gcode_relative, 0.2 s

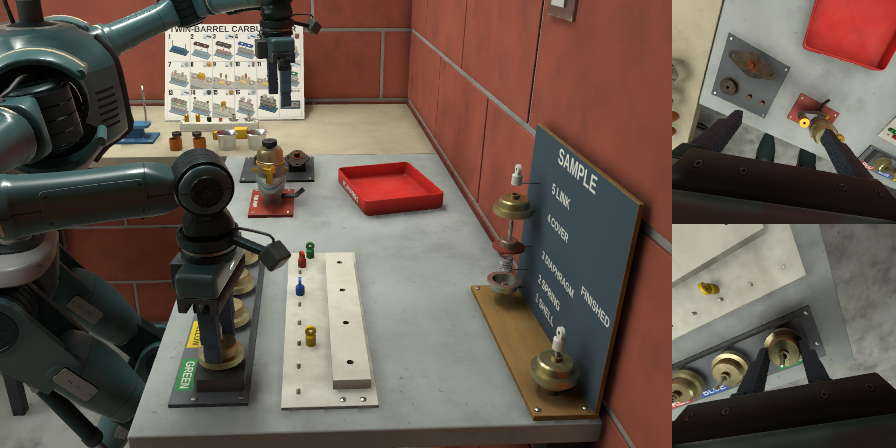R 243 -526 55, 2 1 -100, -43 -90 -2, 41. L 466 120 205, 0 0 -100, 0 -100 0, 110. Base. Camera 186 -1189 504, 27 87 -41, 96 -29 0

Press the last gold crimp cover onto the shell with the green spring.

T1 G91 G1 X0.4 Y0.6 Z-5.3 A0.0 B0.0 C0.0 S32.0
